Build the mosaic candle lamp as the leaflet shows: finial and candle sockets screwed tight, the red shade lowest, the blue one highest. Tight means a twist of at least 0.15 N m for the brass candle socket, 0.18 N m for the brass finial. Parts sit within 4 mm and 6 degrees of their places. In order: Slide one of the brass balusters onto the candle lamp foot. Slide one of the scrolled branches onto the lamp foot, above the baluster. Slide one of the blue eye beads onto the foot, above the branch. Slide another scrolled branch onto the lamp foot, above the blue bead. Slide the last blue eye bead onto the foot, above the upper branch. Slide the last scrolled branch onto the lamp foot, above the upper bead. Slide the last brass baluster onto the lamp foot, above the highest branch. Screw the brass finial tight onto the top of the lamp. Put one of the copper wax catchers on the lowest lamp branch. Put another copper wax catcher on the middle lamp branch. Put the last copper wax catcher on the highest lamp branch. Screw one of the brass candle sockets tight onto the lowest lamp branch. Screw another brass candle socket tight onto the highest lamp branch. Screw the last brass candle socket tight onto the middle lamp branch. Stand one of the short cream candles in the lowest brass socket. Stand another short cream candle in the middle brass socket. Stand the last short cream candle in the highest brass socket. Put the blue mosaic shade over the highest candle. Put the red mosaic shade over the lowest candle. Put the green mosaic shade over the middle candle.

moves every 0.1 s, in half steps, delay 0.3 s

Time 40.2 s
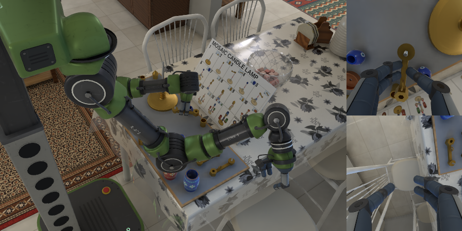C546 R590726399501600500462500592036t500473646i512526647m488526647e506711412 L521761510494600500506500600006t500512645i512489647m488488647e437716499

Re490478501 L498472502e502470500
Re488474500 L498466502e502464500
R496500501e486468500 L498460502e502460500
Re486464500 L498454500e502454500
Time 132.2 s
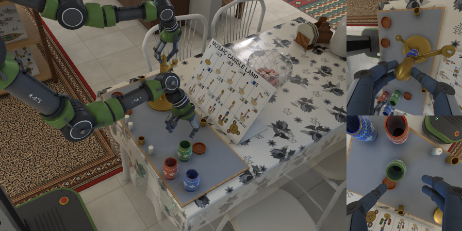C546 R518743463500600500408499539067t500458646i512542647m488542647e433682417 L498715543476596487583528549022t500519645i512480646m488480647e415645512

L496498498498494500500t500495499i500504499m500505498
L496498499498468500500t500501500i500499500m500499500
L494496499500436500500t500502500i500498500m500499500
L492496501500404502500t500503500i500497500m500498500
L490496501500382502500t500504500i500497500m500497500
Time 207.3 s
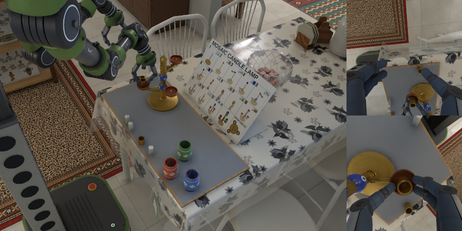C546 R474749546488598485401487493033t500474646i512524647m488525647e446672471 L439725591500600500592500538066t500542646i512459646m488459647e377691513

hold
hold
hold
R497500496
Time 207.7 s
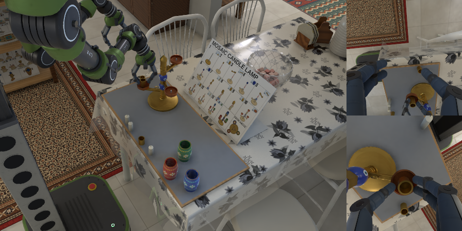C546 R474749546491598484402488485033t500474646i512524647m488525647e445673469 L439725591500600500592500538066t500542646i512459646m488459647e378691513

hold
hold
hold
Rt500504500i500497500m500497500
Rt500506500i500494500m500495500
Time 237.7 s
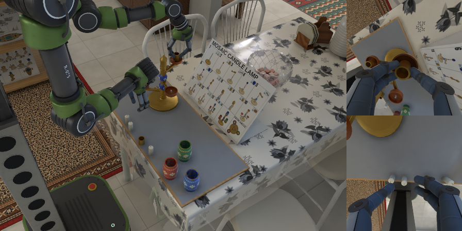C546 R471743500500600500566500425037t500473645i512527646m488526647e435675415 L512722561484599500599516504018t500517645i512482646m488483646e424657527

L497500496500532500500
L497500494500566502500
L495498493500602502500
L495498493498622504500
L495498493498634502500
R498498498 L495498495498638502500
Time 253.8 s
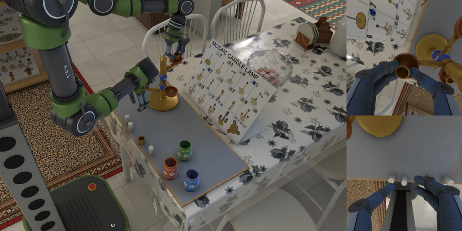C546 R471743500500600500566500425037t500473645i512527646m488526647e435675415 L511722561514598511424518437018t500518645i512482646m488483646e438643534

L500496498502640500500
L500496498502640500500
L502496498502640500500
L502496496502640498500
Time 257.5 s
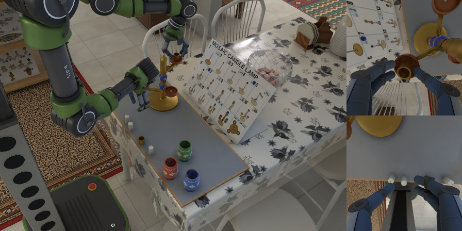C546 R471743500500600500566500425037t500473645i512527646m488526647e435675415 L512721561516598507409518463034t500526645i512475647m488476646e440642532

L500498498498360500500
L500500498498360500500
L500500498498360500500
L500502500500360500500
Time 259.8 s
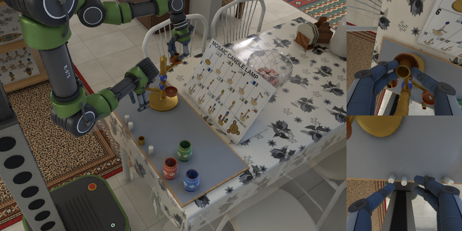C546 R471743500500600500566500425037t500473645i512527646m488526647e435675415 L512722561487598512572517433022t500520645i512480647m488482647e428654531

L494498497498620500500t500485494i500516495m500514495
L494496497498630500500t500483493i500517494m500515494
L496496498498634500500t500481491i500519493m500517493
L496496499500636500500t500479490i500519492m500517493
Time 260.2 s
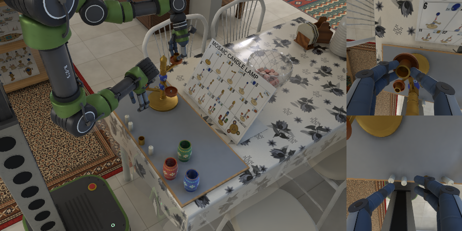C546 R471743500500600500566500425037t500473645i512527646m488526647e435675415 L512722561491598516547518414018t500518644i512482647m488484646e430652532

L496496499500636500500t500480491
L496496499500636500500
L498496500500636502500
L498496500500638502500
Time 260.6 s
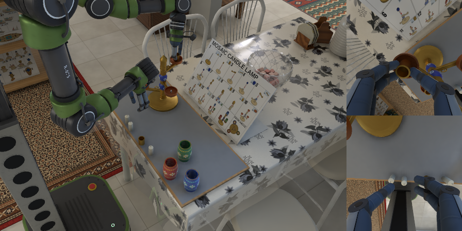C546 R471743500500600500566500425037t500473645i512527646m488526647e435675415 L511722561506598517470518406017t500518644i512483647m488485646e436646534

L498496500500636502500
L498496498500630500500
L500496498502622500500
L501496496502606500500
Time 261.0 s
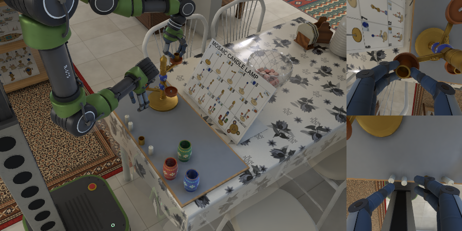C546 R471743500500600500566500425037t500473645i512527646m488526647e435675415 L511722561516598507411518459017t500518644i512483646m488485646e440642533

L499496496502590500500
L499496496502580500500
L499496496502578500500
L499496496502578498500
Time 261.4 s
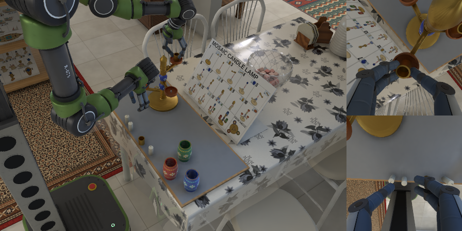C546 R471743500500600500566500425037t500473645i512527646m488526647e435675415 L511722562517598494406518530017t500518644i512483646m488485646e439644531

L499496496500578498500
L499496496500576498500
L499496496500576500500
L499496496500576500500
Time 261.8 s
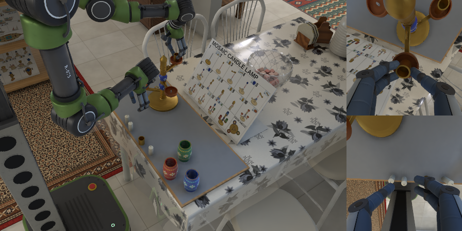C546 R471743500500600500566500425037t500473645i512527646m488526647e435675415 L512722562512598487431517570017t500518644i512483646m488485646e436647529

L499496496502576498500
L499496496500576498500
L499496496500576498500
L499496496500578498500
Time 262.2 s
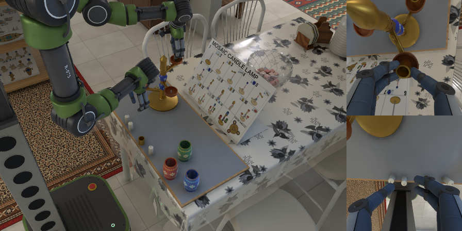C546 R471743500500600500566500425037t500473645i512527646m488526647e435675415 L512722562505598483470518594017t500518644i512483646m488485646e433650527

L499496496500578498500
L499496496500578498500
L496496498500572498500
L496496498500550498500
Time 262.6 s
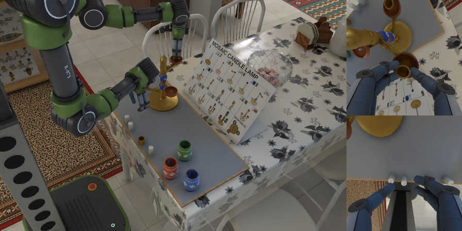C546 R471743500500600500566500425037t500473645i512527646m488526647e434675415 L512722562497598482515518597017t500518644i512483646m488485646e429654526

hold
L496496499500510500500
hold
hold
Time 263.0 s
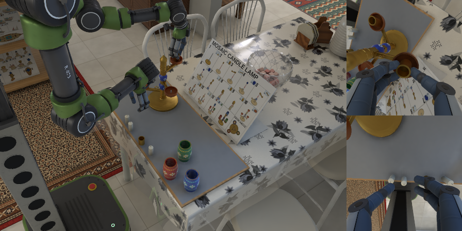C546 R471743500500600500566500425037t500473645i512527646m488526647e434675415 L512722561490598485553518583017t500518644i512483646m488486646e427656526

R499502496500486498500 Lt500484494i500514495m500512496
R501504492499472496500 Lt500494499i500505499m500504499
R503508490499456494500 Lt500501500i500499500m500499500
R506510489499446494500 L496494499t500502500i500498500m500498500
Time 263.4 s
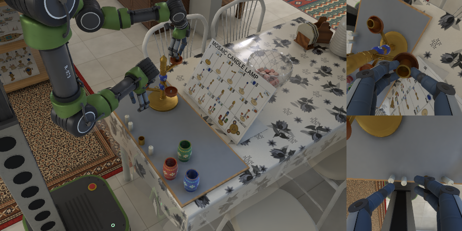C546 R471743500500600500566500425037t500473645i512527646m488526647e435675415 L512722561490598486556517581017t500518644i512483646m488486646e427656526

R506512487499436492500 L498478502t500503499i500497499m500497499
R508512487499428490500 L501460504498498500500t500503499i500496499m500497499
R507510489502424488500 L501448506500486498500t500507500i500494500m500492499
R507510491504424488500 L497448506500472498500t500504501m500492500
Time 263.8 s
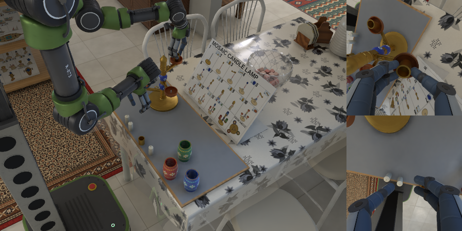C546 R472745498503600500582498442037t500473645i512527646m488526647e436675418 L512722561490598486556517581021t500521645i512481647m488483647e427656526

R505510491504424488500 L484454502502452500500t500503501
R505510491506424489500 L472460498502436500500m500497501
R505508493506424489500 L460472495502426500500
R503508494506424489500 L457482492500424500500
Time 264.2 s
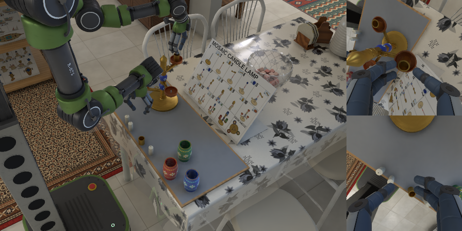C546 R474747496509599504598492484037t500473645i512527646m488526647e438674421 L512714563492599485550517585032t500526645i512476646m488477646e427656526

R501508496506424489500 L455490492500422500500
R499508494504422488500 L457494492500422500500
R499508494503422490500 L458496495501422496500
R497508496503422490500 L460496495501422492500
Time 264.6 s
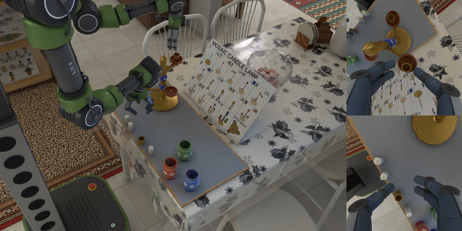C546 R475749495512598513594484529037t500473645i512527646m488526647e439674422 L507709562499599484512516598035t500527645i512475647m488474647e424658525

R497508496503424492500 L460500495502424486500
R495508493501424492500 L462500497504424482500
R493506491499424494500 L464502499503426476500
R493506491497422494500 L466500500502428472500
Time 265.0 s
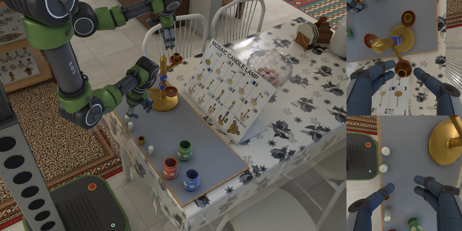C546 R475750495510597521569478569037t500473645i512527646m488526647e438674422 L500708561509599485465517592035t500527645i512475647m488474647e420661524

R493506491495422495500 L466500500500430468500
R493508489494422497500 L467500502496430465500
R494508487494422499500 L469500502492430465500
R496508487494424499500 L470498500490430464500
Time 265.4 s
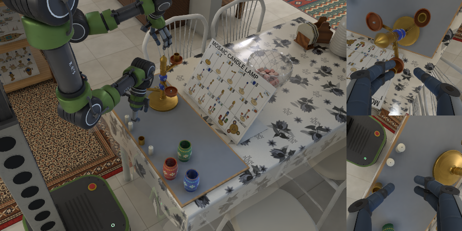C546 R474752494503597525529476592037t500473645i512527646m488526647e438674422 L494708561528596496430523568035t500527645i512475647m488474647e411665521

R496508485492424499500 L470498500486430466500
R496506485492424499500 L470498500484430468500
R496506483492422501500 L471500502480430471500
R496506483494426501500 L473500503477434475500
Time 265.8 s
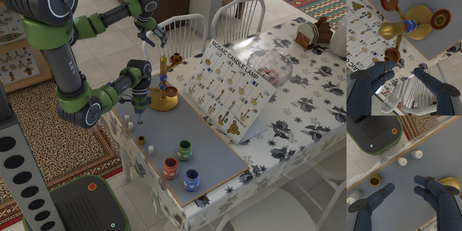C546 R473754492493598520483479596037t500473645i512527646m488526647e438674422 L489708562546588509415541533035t500527645i512475647m488474647e400670518

R498504488496448499500 L482500502482454484500
R499502492
hold
R498500498500500500500 L498500498
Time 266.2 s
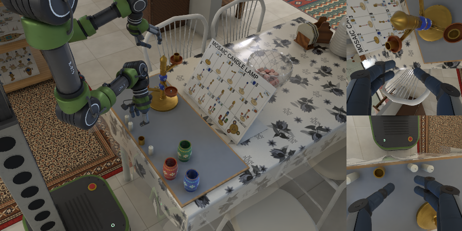C546 R473755489485598510441483578037t500473645i512527646m488526647e437674421 L485708562555580522419558491035t500527645i512475647m488474647e392672516

hold
hold
hold
R498498500
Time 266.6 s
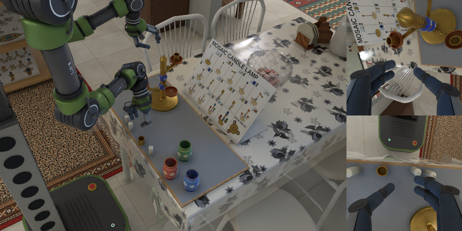C546 R473755488484598508432484571037t500473645i512527646m488526647e436674420 L484708563556579524423560480035t500527645i512475647m488474647e391673515

R500498502
hold
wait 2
R499502492498474500500 L490500501491476495500
R500504486494446499500 L480504499479452489500
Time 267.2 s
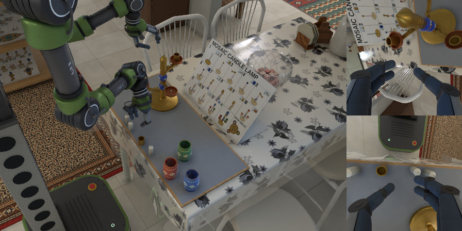C546 R473755488484598508432483572037t500473645i512527646m488526647e436674420 L484708562556579524423560480035t500527645i512475647m488474647e390673515

R502506482492428499500 L472508500472434486500
R504504482494424497500 L468510500467430488500
R506504483494422497500 L470512500465430491500
R506506483496422498500 L470514498462430497500
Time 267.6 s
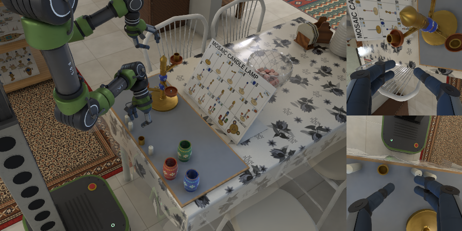C546 R473756487483598504423484562037t500473645i512527646m488526647e436674419 L482709563555579527428561468035t500527645i512475647m488474647e389673515

R506506485496422498500 L470516498462432501500
R506506487498422498500 L470518496461432505500
R504508486498422498500 L470520496463432509500
R502508486498424500500 L471522494462432511500
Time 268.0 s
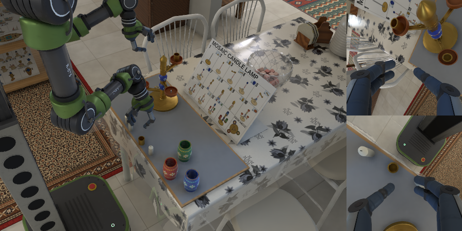C546 R474757484485599492403487520037t500473645i512527646m488526647e434675415 L477711563546583532454554429035t500527645i512475647m488474647e386673514

R502508486498424500500 L469524492462434515500
R502510486498424500500 L471526492463434517500
R502510486500430500500 L473530492465432518500
R502508486500438500500 L475532493469430518500
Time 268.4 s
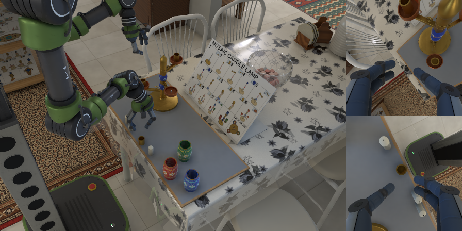C546 R475758482491598484405487473037t500473645i512527646m488526647e432674410 L472715562530591528487533406035t500527645i512475647m488474647e387673516

R502508488500450500500 L475534493474428517500
R499506490500460500500 L477534493478426513500
R499504492500474500500 L481538493483424510500
L483538494487424506500
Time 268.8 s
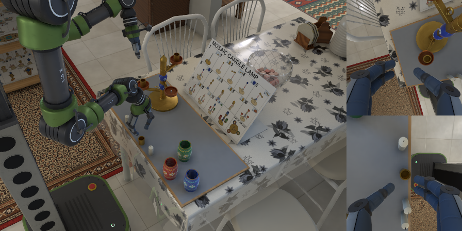C546 R476760480499598481425486435037t500473645i512527646m488526647e429674405 L467721561510598515525512404035t500527645i512475647m488474647e388673518

L485538494490422501500
L487540494494422497500
L488540496497422496500
L490542497499424496500
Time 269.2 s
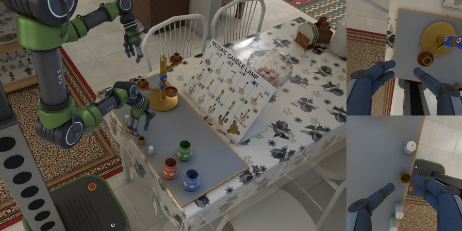C546 R476761478502598481438486422037t500473645i512527646m488526647e428674403 L463727560498600505565505425035t500527645i512475647m488474647e385673516

L490542497499428496500
L490540497501434496500
L492534499502446498500
L492528497502460498500
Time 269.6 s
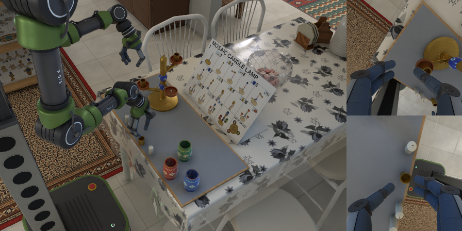C546 R476761478502598481439486422037t500473645i512527646m488526647e428674403 L461735559498600500593502463035t500527645i512475647m488474647e379674511

L496516499502476498500
hold
hold
hold
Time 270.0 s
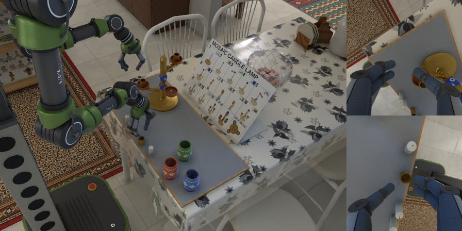C546 R476761478502598481438486422037t500473645i512527646m488526647e428674403 L460741559499600499600501498035t500527645i512475647m488474647e374675508

R499512496
R497526494
R497538490498498498500
R499540492
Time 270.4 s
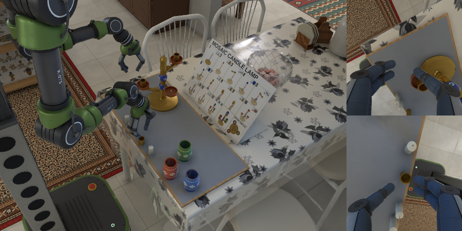C546 R476761478502598481438486422037t500473645i512527646m488526647e428674403 L460742559500600500600500503035t500527645i512475647m488474647e374675507

R499538492
R499532492500500500500
R499522494
R499510496
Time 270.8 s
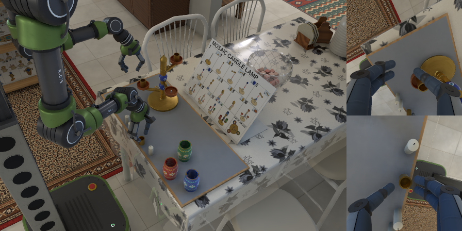C546 R476767477503598480439486422037t500473645i512527646m488526647e429674404 L460742559500600500600500503035t500527645i512475647m488474647e374675507

hold
hold
Rt500504500i500496500m500495500
Rt500505500i500495500m500494500
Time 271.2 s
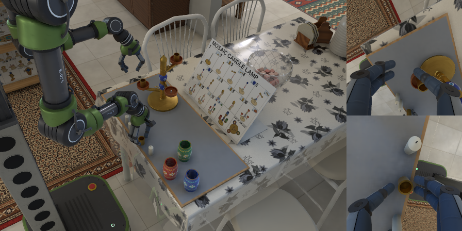C546 R476771476503598480439486422037t500473645i512527646m488526647e429674405 L460742559500600500600500503035t500527645i512475647m488474647e374675507

Rt500505500
Rt500505500i500495500m500494500
Rt500505500i500495500m500494500
Rt500505500m500494500
Rt500505500i500495500m500494499
Rt500502499i500499500m500497499
